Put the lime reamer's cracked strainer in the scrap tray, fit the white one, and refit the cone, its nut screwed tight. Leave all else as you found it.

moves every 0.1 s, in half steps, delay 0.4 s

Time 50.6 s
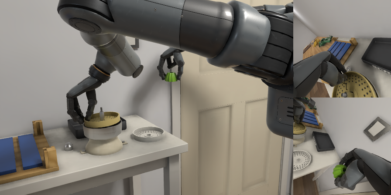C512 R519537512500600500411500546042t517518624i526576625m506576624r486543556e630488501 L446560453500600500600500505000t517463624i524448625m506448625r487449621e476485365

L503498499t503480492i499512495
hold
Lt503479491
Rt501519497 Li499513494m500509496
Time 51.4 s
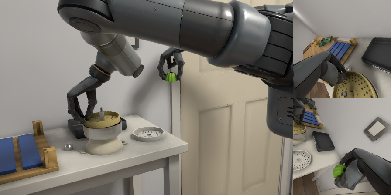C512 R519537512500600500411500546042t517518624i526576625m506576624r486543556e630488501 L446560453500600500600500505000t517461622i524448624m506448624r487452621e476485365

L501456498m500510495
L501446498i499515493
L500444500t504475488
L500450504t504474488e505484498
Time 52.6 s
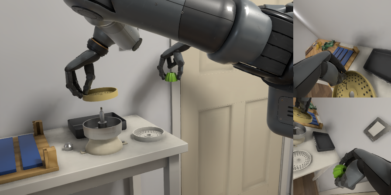C512 R519537511500600500411500546042t517518624i526576625m506576624r486543556e630488501 L444541462501600500600499505000t517460622i524449624m506449625r487452621e478481376

L483572595e541564611
L486574579
L491564549
L495548520
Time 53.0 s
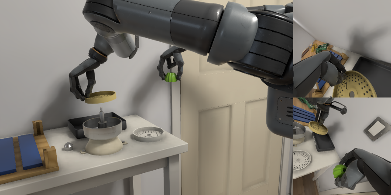C512 R519537512500600500411500546042t517518624i526576625m506576624r486543556e630488501 L440552488501600499600499505000t517460622i524449624m506449625r487452621e483490403

L498524504
hold
hold
L500500500
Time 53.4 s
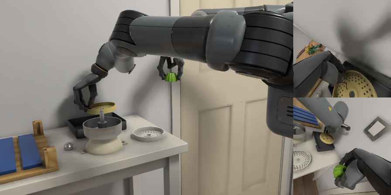C512 R519537512500600500411500546042t517518624i526576625m506576624r486543556e630488501 L438567502501600499600499505000t517460622i524449624m506449625r487452621e491502417

hold
hold
L501512498498500504500
L501532498498500510500
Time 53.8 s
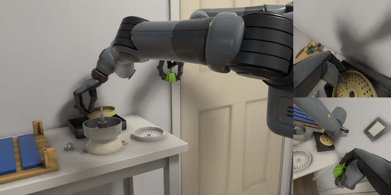C512 R519537512500600500411500546042t517518624i526576625m506576624r486543556e630488501 L437568502500600500600500505000t517460622i524449624m506449625r487452621e491502417

L503544499498500510500
L501544498t504476489i499515493
L501536498t502488496i499507497m500505497
L500524500t500501500i500499500m500499500
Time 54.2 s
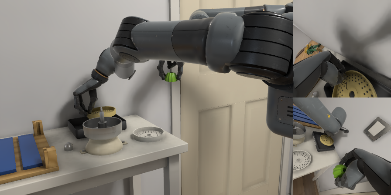C512 R519537512500600500411500546042t517518624i526576625m506576624r486543556e630488501 L437570502498600499600502505000t517460622i524449624m506449625r487452621e491504417

L500512500r500499500
L502502501500498500500t500501500i500498500m500498500r500498500
Lt500501500i500498500m500498500r500497500
L500502500t500503500i500497500m500497500r500496500
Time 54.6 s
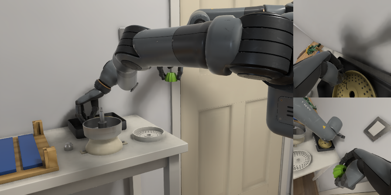C512 R519537512500600500411500546042t517518624i526576625m506576624r486543556e630488501 L438579502495600498600505505000t517461623i524448624m506449625r487452621e492509419

Lt500511500i501490500m500488500r499488500
Lt500515501i501489500m500488500r499483501
Lt500516501r499487500
Lt500513501m500497500
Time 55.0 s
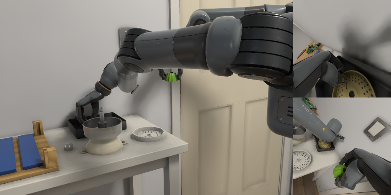C512 R519537512500600500411500546042t517518624i526576625m506576624r486543556e630488501 L438580502495600498600505506001t517462623i524445624m506446625r487449621e493509419

L502484501t500510500
Re500500500 L502458501e495470496
L503438497500502500500t500497500e490454489
L510432492498504499500t500492501
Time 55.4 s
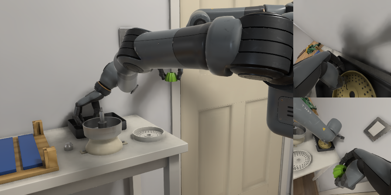C512 R519537512500600500411500546042t517518624i526576625m506576624r486543556e630488501 L437579502495600498600505506025t517476623i525434624m506434625r486434621e492509419

L538440480499510497500t500491501
L569452464501516498500
L594470448500520496500
L607484444500522496500e470454427
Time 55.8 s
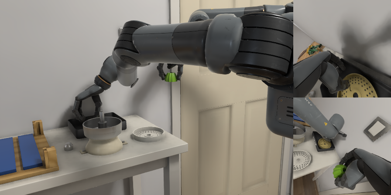C512 R519537512500600500411500546042t517518624i526576625m506576624r486543556e630488501 L439568501495600498600505504028t517478623i525434624m506434625r486433621e490501416

L614498442500524496500e477462435
L614510442500524496500e484474444
L603526448500522496500e487490457
L586540456500520496500e490504473
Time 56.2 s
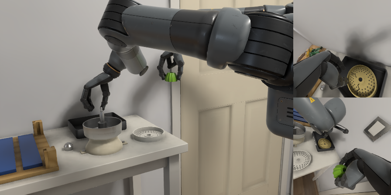C512 R519537512500600500411500546042t517518624i526576625m506576624r486543556e630488501 L454561493496600499600503492022t517473624i525434624m506434625r486433621e482489401

L558544469498514495500
L526540487
L505526498499502497500
L502512501
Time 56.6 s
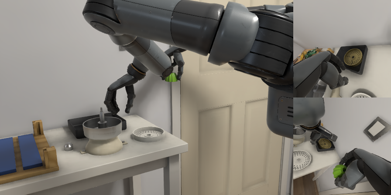C512 R519537512500600500411500546042t517518624i526576625m506576624r486543556e630488501 L477564482498600501597502475022t517472624i525434624m506434625r486433621e479486391

hold
hold
L500516500
L499534502t500497500i500502500m500503500r500503500
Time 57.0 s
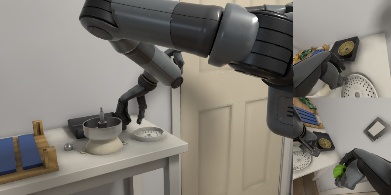C512 R519537512500600500411500546042t517518624i526576625m506576624r486543556e630488501 L483572479500600500595500470022t517472624i525434624m506434625r486433621e479488391

L499538502t500495500i500504500m500505500r500505500
L499530502t500494500m500505500
L500524500t500494500i500504500m500505500r500505500
L500516500t500495500i500504500m500505500r500505500
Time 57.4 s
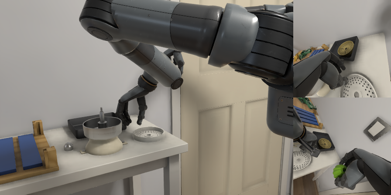C512 R519537512500600500411500546042t517518624i526576625m506576624r486543556e630488501 L483575479501600500596499470021t517472624i525434624m506435625r486434621e479490392

Lt500495500i500504500m500505500r500505500
L500502500500498500500t500495500i500505500m500506500r500505500
Lt500494500i500505500m500506500r500505500
L500502500500502500500i500505500r500505500
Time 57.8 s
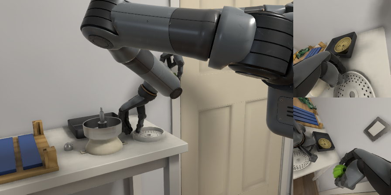C512 R519537512500600500411500546042t517518624i526576625m506576624r486543556e630488501 L482581480500600500595500470008t517465624i525439625m506441625r486440621e478493394

Lt500498499i500505500m500500499
Lt501487495i500505498m500505497r500505500
Lt503476490i499510495m500508496
Lt504468484i499515492m500511495
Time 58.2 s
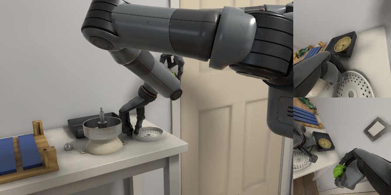C512 R519537512500600500411500546042t517518624i526576625m506576624r486543556e630488501 L482580480500600500596500470000t517461625i524445625m506446626r487446621e478493394

L500498500t505470485
L500478500m500511494r500505497e503486499
L500452500500496500500e502472490
L497422497500492500500i499516492e505460485
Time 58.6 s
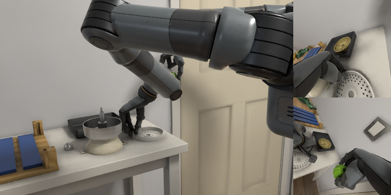C512 R519537512500600500411500546042t517518624i526576625m506576624r486543556e630488501 L482581480500600500595500470000t516458623i524446624m506446625r487451621e478493393

L493402492500488500500r500501499e506454478
L483390488500486500500e505452469
L475390482500486500500
L462398472499486502500
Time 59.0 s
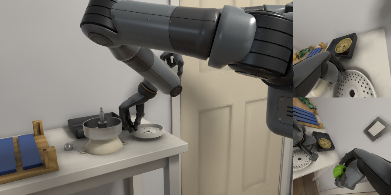C512 R519537512500600500411500546042t517518624i526576625m506576624r486543556e630488501 L482571479500600500596500473000t517458623i524446624m506447624r487453620e479488392

L451408462497486501500
L436424453498484499500
L423442443500484500500e500486438
L415468437500486500500e499496436
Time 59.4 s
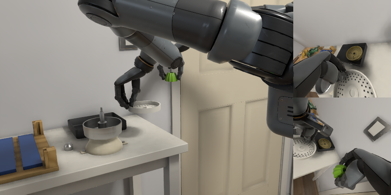C512 R519537512500600500411500546042t517518624i526576625m506576624r486543556e630488501 L478551476500600501598500482000t517457623i524446624m506447625r487452620e480479383

L414494434500486500500e496508441
L422524440500486500500e496516452
L434542452500488500500t505472486i499517492r500500501e497516468
L461544471500490500500
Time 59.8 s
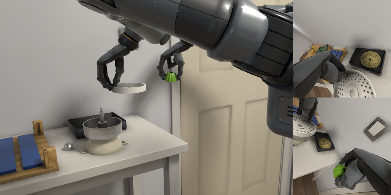C512 R519537512500600500411500546042t517518624i526576625m506576624r486543556e630488501 L463536465500600500600500493000t517457623i524446624m506447625r487452620e479477370

L485534489499494502500
L499520497r500503499
hold
hold
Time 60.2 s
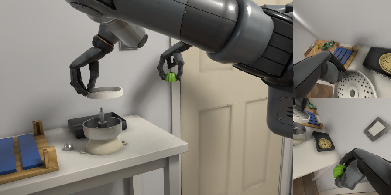C512 R519537512500600500411500546042t517518624i526576625m506576624r486543556e630488501 L447541453501600500600499503000t517458623i524446624m506446625r487452620e478480362

L500500500r500501500
hold
L503504497501500498500
L505510494502500496500r500499500
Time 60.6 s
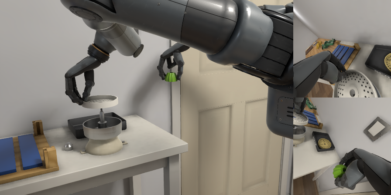C512 R519537512500600500411500546042t517518624i526576625m506576624r486543556e630488501 L446545453500600500600500505000t517458623i524446624m506447624r487453620e478481363

L504518495
L502522496
L500518500r500503499
L500510500
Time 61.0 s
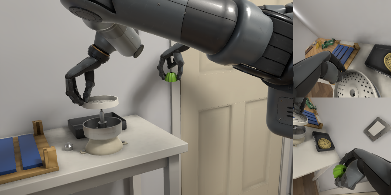C512 R519537512500600500411500546042t517518624i526576625m506576624r486543556e630488501 L447547452501600501600499505000t517458623i524446624m506447625r487452621e478481362

Rt503519496m500492499 L500504500
Lr500500499
hold
hold
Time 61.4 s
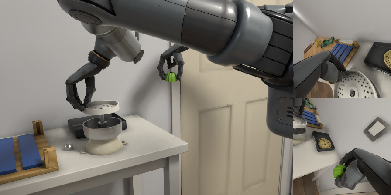C512 R519537512500600500411500546042t517518624i526576625m506576624r486543556e630488501 L447550452502600501600498504000t517458623i524446624m506447624r487453621e478482362

L500500500
L503502499
L503504499
L501506498
L501508498
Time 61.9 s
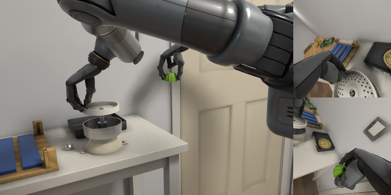C512 R519537512500600500411500546042t518518624i526576625m506576625r486543556e630488501 L447550452501600501600498505000t517458623i524446624m506447625r487452620e478482362

L501510498
Rt501518496 L500510500
L500510500
L500510500
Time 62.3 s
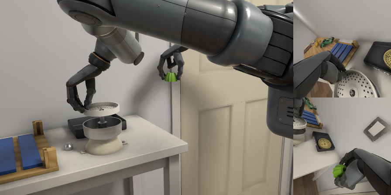C512 R519537512500600500411500546042t518518624i526576625m506576625r486543556e630488501 L447552452501600501600499505000t517458623i524446624m506447625r487452620e477482362

L502510501
L500510500
L500510500
L501510498
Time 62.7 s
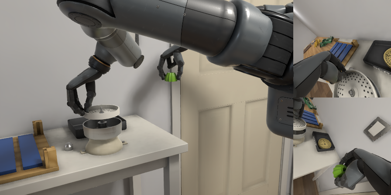C512 R519537512500600500411500546042t517518624i526576625m506576625r486543556e630488501 L447554452501600501600498505000t517458623i524446624m506447625r487452620e477483363

L501508498
L500508500
L502510501
L502510501t503485494i499509496m500506497
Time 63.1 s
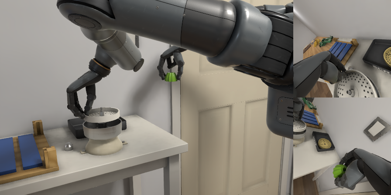C512 R519537512500600500411500546042t517518624i526576625m506576625r486543556e630488501 L447556452501600501600499504000t517458623i524446624m506447625r487452620e477484363

L500510500t499500500i500501500m500501500
L498508499t500501500i500499500m500499500r500499500
L501504498500498500500t500501500i500498500m500498500r500498500
L501500498t500501500i500498500m500497500r500497500
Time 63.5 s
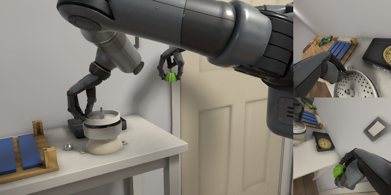C512 R519537512500600500411500546042t517518624i526576625m506576625r486543556e630488501 L447559452501600501600499504000t517458623i524446624m506447625r487452620e477485364

Lt500502500i500498500m500497500r500496500
Lt500510500i501492500m500492500r499491500
Lt500515499i501490500m500491500r499487501
Lt500511500i501493500r499487501
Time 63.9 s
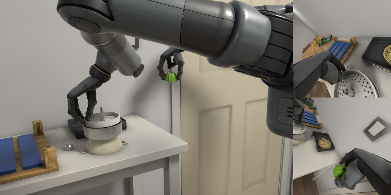C512 R519537512500600500411500546042t517518624i526576625m506576625r486543556e630488501 L447560452501600501600499505000t517460624i524443624m506445625r487451620e477485364

Lt500505500
hold
Re499506502
Re498522505
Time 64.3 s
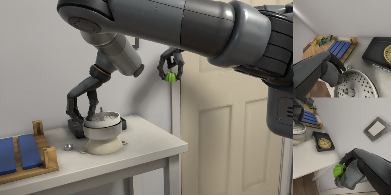C512 R519537512500600500411500546042t517518624i526576625m506576625r486543556e630488501 L447560452501600501600498505018t517470623i525435624m506436625r486440620e477485364

Re498538508
R500500500e494546508
Rt500518496e497550507
Re493550506
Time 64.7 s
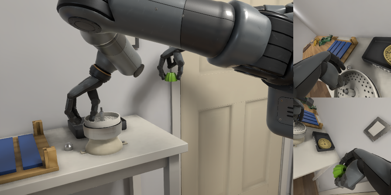C512 R519537512500600500411500546042t517518624i526576625m506576625r486543556e630490502 L447559451501600501600499505022t517473623i525434624m506434625r486434621e477485364

R493498492 L500490500t500505500i500496500m500495499r500495500
R478498477500502500500 L500466500t500511500i501491500m500491499r499491500
R458496457 L500446500t500509500m500492500
R436494433500504500500 L501444498500506500500t500504500
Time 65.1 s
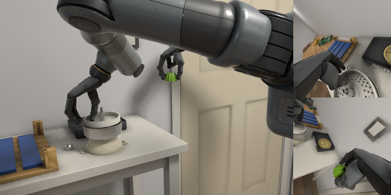C512 R519537512500600500411500546042t516518624i526576625m506577625r486543556e629501503 L447559452501600501600498505022t517473623i525434624m506434625r486434621e477485364

R422494420502506501500 L494456499500518500500
R416496415502506501500 L480478500500536500500m500499500
R416496415500504500500 L468500498502552501500
R415496413500504500500 L463516499502566501500
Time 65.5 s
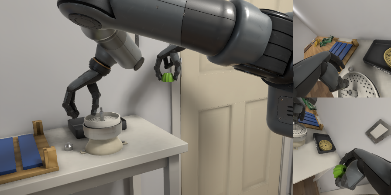C512 R511537503500600499412500547042t516518623i526576625m506577625r486543556e620500502 L447550452501600501600499504040t517482623i526425625m506426624r485425621e477482362

R415500413502506501500t503518496m500491497 L464526497502572501500e508508458
R415502413 L464532497502574501500e508506468
R416504415500504500500 L468534498502574501500
R415506417500506500500 L470538499502572501500
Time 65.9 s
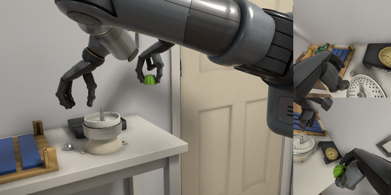C512 R492536485500600500414501551042t516518623i526576625m506577625r486543556e600497494 L441549452501600500595499468040t517482623i526425625m506425625r485425621e478484353

R420512419 L472540498502570501500
R431520429501504503500 L477538498502568501500
R446524445 L483536499502564501500
R465526466501502503500 L488534501501560503500
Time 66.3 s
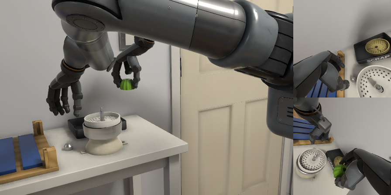C512 R475537468501600500416501554042t517518623i526576625m506576624r486543556e580495477 L435555451501600499568499427040t517481623i526425625m506425625r485425621e479485349

R483526488 L495532502499552502500
R495518498 L501528503500534500500
L504524502500516500500
L503514499
